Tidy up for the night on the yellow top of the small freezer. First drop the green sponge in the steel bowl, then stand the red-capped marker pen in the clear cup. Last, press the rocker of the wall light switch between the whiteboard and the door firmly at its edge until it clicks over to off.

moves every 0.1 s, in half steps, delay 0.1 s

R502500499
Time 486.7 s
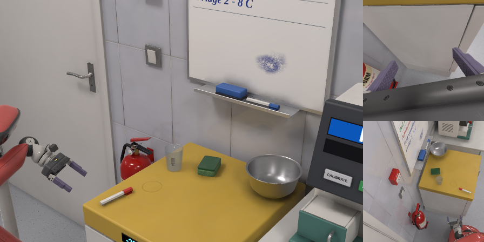C526 R398753642580554474470497405110e313750585

R502496499
R502484499e500484500
R502470499e500468500
R503456498e500456500
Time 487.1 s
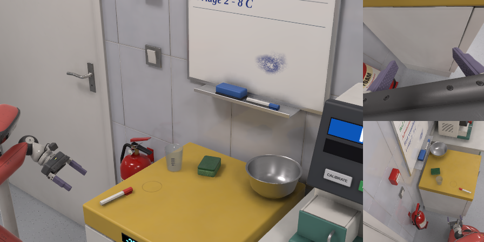C526 R398750642580553474470497405110e313747585

R502448499e501454502
R502446499e501454502
R502452499e501456502
R503458498e500458500
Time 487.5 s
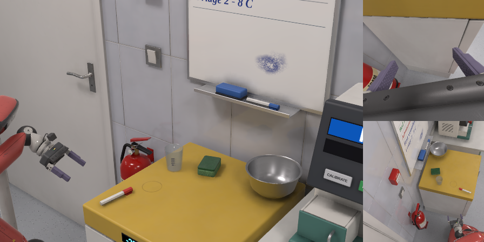C526 R398740643580553474470497405110e314740585

R503458498e500458500
R502456499e500458500
R502458499e500458500
R502458499e499458498
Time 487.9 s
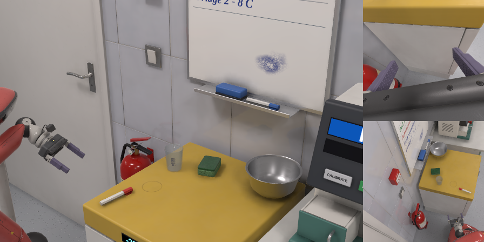C526 R398731643580553474470497405110e314731585

R502460499e499458498
R501462497e499458498
R501474497e498462497
R503488498
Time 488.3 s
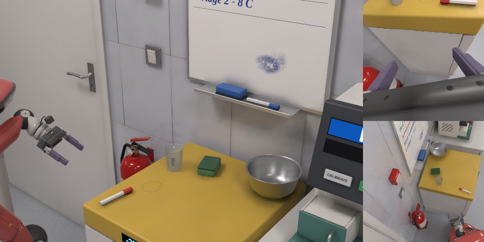C526 R398723642580553474470497405110e313720585

hold
hold
hold
hold
R516494492507504500490
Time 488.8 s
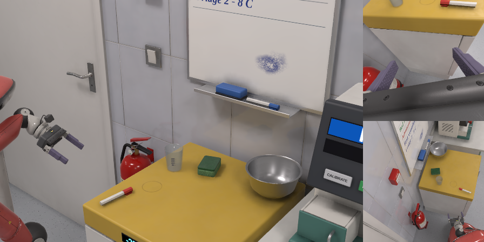C526 R398723642580553474470497405110e313720585

R535490488516510500500
R558484481529518498500
R574478476538524498500
R591472468546532498500
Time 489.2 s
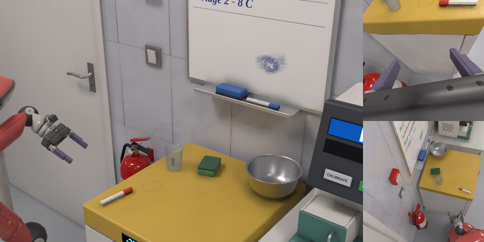C526 R404721641579556474464507407100e314718587

R603470465550536498500
R609468464552538496500
R611468463552540496500
R609470464551540495500
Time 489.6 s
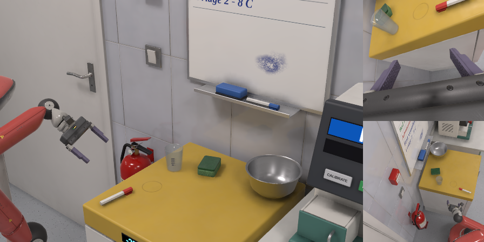C526 R424715634573564476444537426100e321713595

R610472465552538494500
R608474466554536493500
R608478466556534492500
R607482468555530490500
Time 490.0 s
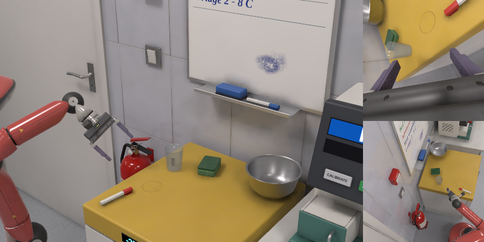C526 R446709628569570482430561463100e335707605

R605486469557526489500
R602490471560522491500
R597494471563518492500
R592498474565512495500
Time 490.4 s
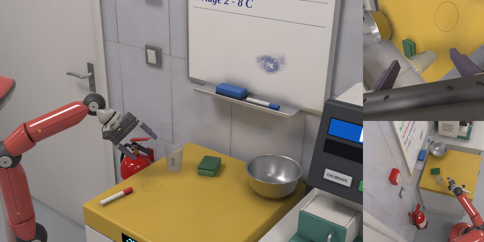C526 R468707622571570497430571504100e349704612

R585500478564508498500
R582502480565504503500
R578504483565500507500
R574504483564498512500
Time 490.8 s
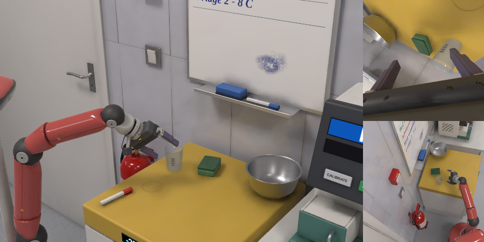C526 R487707617572566522432561540100e367705619

R572504487563498518500
R572512498555494520500
R572524510546492521500
R568536527532490518500
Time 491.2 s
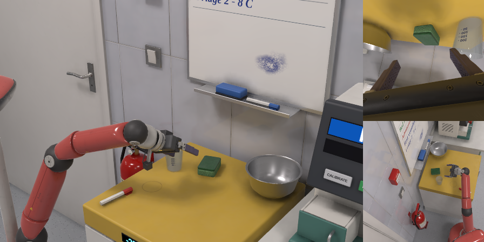C526 R502709614564559549426531559100e393713616

R560540536519488512500
R545534538509490506500
R528526527504494502500
R510512517
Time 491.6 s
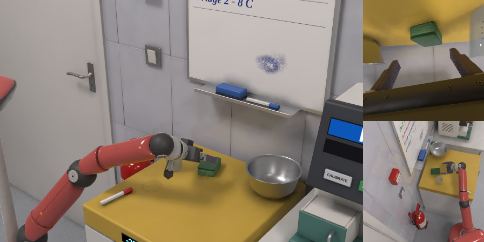C526 R515717620554556562419514557100e411725611

R501502506
hold
hold
hold
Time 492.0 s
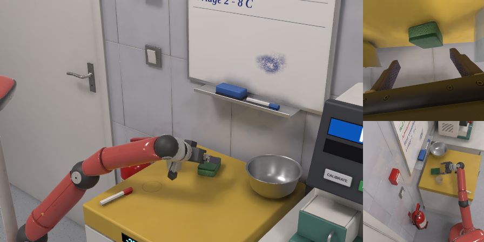C526 R517719622553556563419514557100e412726611

hold
R497498499
R495498499
hold
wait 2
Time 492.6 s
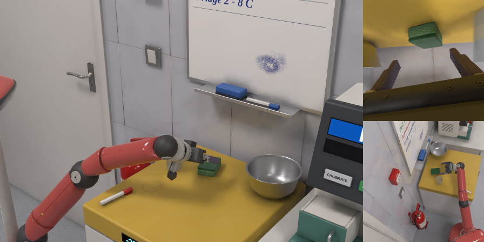C526 R516718622553556563419514557100e412725611

R506514510498500501500
R514530522497500502500
R519544531494500506500
R518546529494500506500
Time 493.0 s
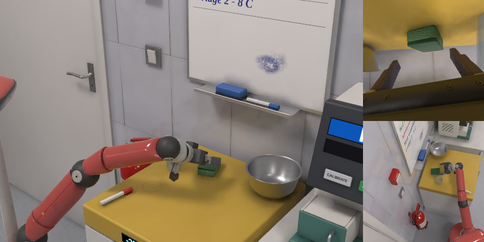C526 R518723625553557563418514556100e412725613

R516542526495500503500
R511532519497500502500
R505516509
R501506502498500501500
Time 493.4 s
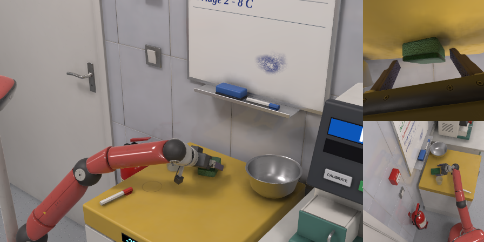C526 R522730630551561561418513556100e413726617

hold
R497498499500500500460
R499498498500500500460
R499498498500500500462
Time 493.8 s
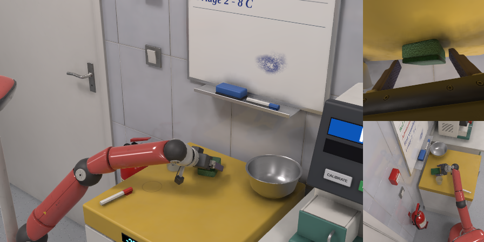C526 R522731631551561561418513556089e413726617

hold
hold
hold
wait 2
R501482497507502493497
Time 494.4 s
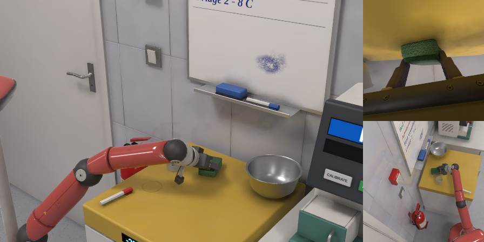C526 R522731630551561560418513556058e414727617

R505460497515502486496
R509432495526504477500
R515414493534506472500e488490488
R524400485541512463497
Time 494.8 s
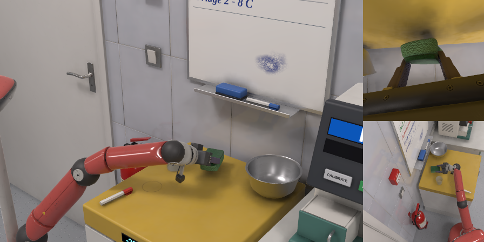C526 R524722630558547566421515559055e412725615

R538398477543522462500
R551416461537538468500
R561442451528550476500
R569470444521560485500
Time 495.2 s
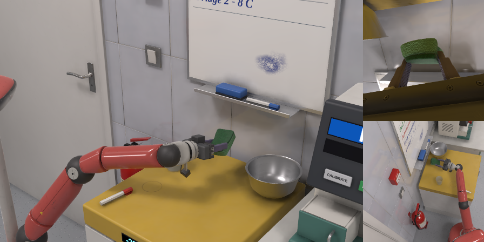C526 R532704624578514561437514577053e408722614

R570486438517564490500
R571494436515568491500
R567496438514566492500
R559494443511560491500
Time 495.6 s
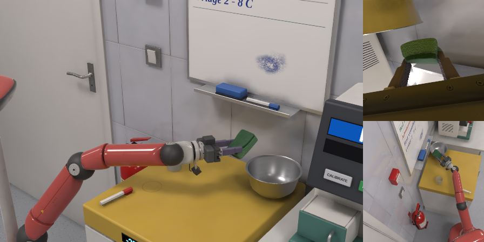C526 R547701612597502523477506597053e408722620

R549494449508552490500
R535494462506540491500
R523494476505526492500
R510494489502514496500
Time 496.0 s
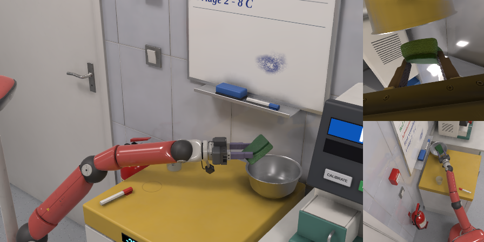C526 R556700603599496490510501600053e416729627

hold
hold
hold
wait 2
R498500497
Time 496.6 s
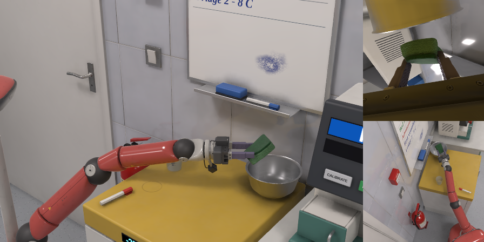C526 R557700602599496487513500599053e419733629

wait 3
R502510496
R507522496
R509528495
R507524496500500500540
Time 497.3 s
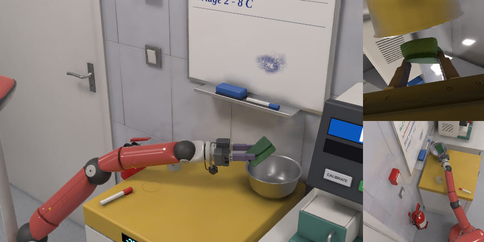C526 R559703602599496487513500599053e420733629

R502514496500500500540
R499504498500500500535
hold
hold
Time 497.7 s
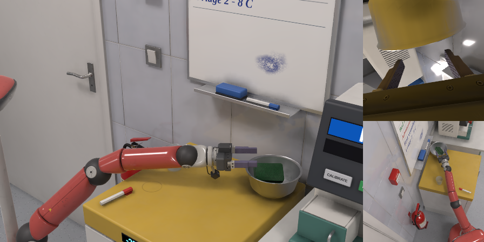C526 R560706602599496487513500599088e420733628

hold
hold
hold
hold
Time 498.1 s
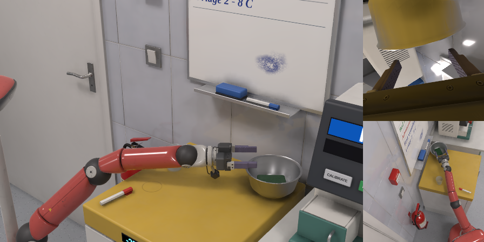C526 R560706602599496487513500599095e420733628

R485488498
R469476500
R444460501e452458513
R427458500500496504460e436448514
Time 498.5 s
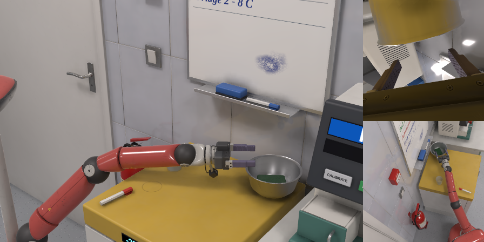C526 R556703602599496487513501599095e414728629

R404464493501490513460
R387476487503484524460
R378490481503478531465
R376502477501474537500
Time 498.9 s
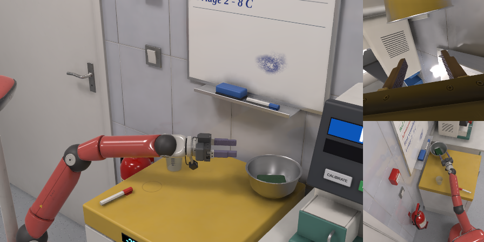C526 R539696601600504493507501600061e400717629

R375510476500472538500
R373510477498472539500
R373512477495474538500
R373514477493474539500
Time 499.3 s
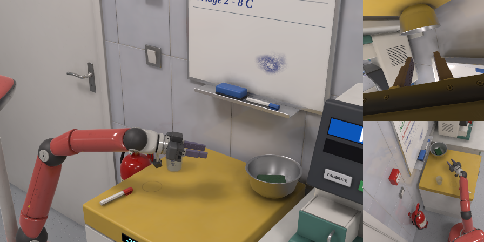C526 R511698596594532513486500599040e378708621

R370518476492472537500
R370520476491472538500
R369524474488472538500
R372526475487472536500
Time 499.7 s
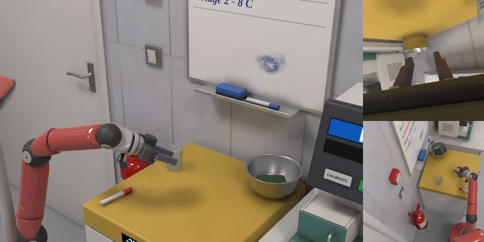C526 R488701592581552526470500595040e371706617

R371530473484474535500
R371534473483474534500
R371534473481474535500
R373534472480474533500
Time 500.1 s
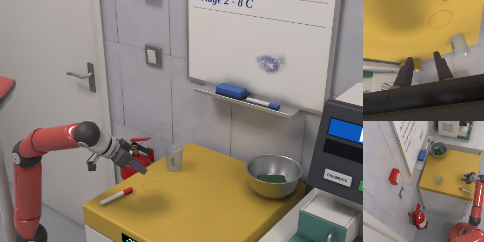C526 R462707587561573532453500588040e363705613

R381534474480474529500
R395538478482478525500e448500485
R426546487486484520500e446502481
R457554496489488513500e452502483
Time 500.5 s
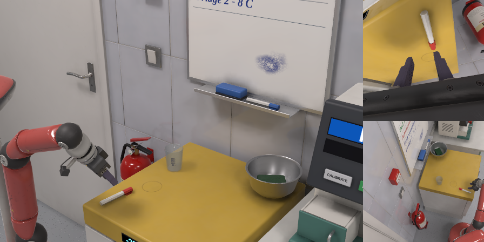C526 R438715582539587531438500579040e353704611

R484552500
R498542504
R502522503498500501500
R501508502
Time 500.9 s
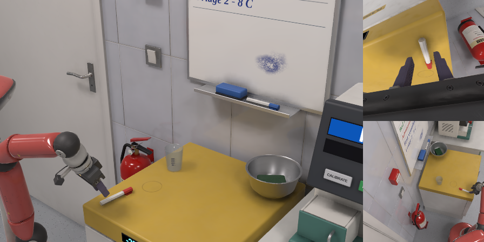C526 R432725582533590529434500575040e345705608

hold
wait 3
R500498500
R503498501
hold
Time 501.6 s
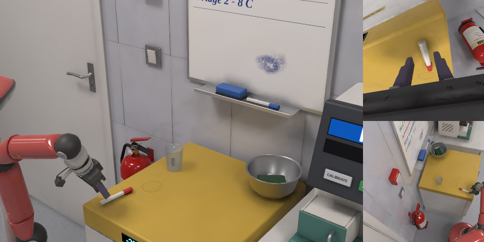C526 R432726582532590528434500575040e345705608

hold
hold
R499510503
R501522506
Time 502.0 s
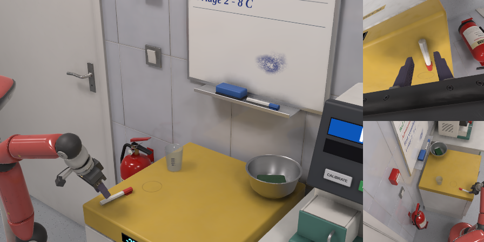C526 R433726582532590528434500575040e345705608

R504532510
R505536509499500503500
R504532507
R505526504
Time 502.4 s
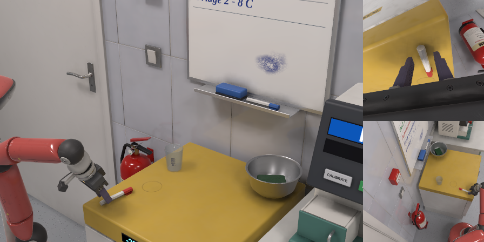C526 R434733584531591528434500575040e343705608

R502514503
hold
hold
R499498498500500500460
hold
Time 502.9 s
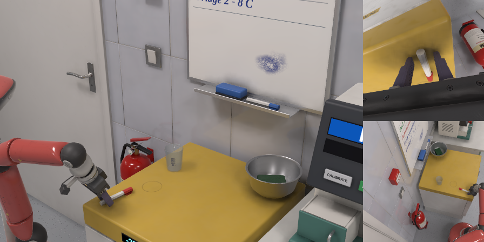C526 R434735585531591528434500575040e342705608

hold
hold
hold
hold
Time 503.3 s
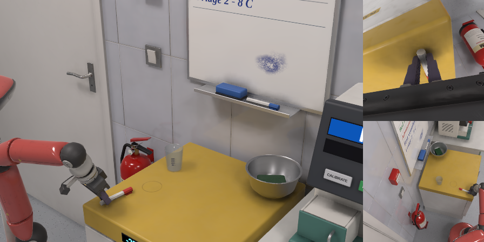C526 R434735584531591528434500575014e342705608

hold
hold
R495482503500496493500
R490462506500490488500
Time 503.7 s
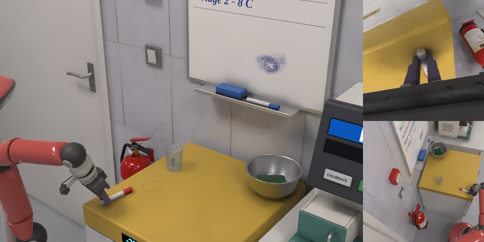C526 R434735584531591528434500575014e342705608

R482434509497484480500
R480416513496480474500
R474394516492474467500
R474382518489472462500
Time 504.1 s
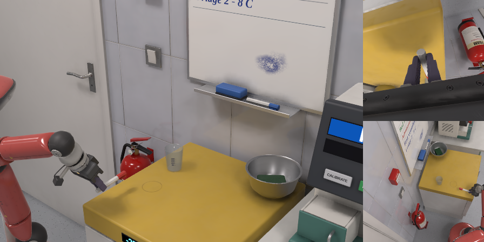C526 R430718587543585531425515564014e335707605

R484386524482470459500
R500402531477470458500
R528428542469468460500
R550452547461468463500
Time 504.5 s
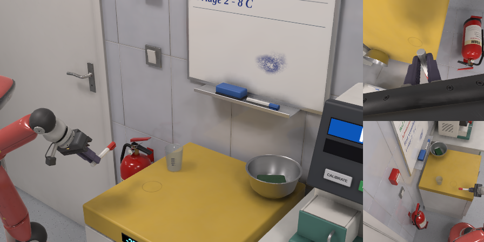C526 R428699592558576529422542546014e332708602

R567472553455470464500
R573482554451472466500
R575486553449472470500
R575488553447474474500
